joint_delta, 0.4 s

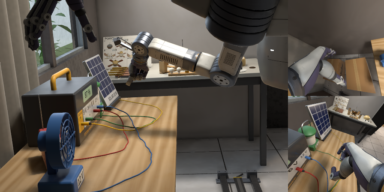R joints -31 42 67 91 14 -84 84, 166 -829 167, 30 -22 -93, -59 -81 0, 32, tips 16 15 108, 16 79 109, 6 43 74, -10 40 66, -22 39 60. L joints 93 -9 -60 66 44 -103 60, 610 -122 437, 0 0 -100, -100 0 0, 96, tips 15 12 123, 21 -106 124, 4 -106 125, -13 -107 122, -28 -104 102. Torso joints 755. Base. Camera 815 651 502, -42 -88 -23, -89 45 -7

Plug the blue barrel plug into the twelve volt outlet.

R484482529534509481485501t499500500m500500500r500500500l500500500 L500500500501500500500500
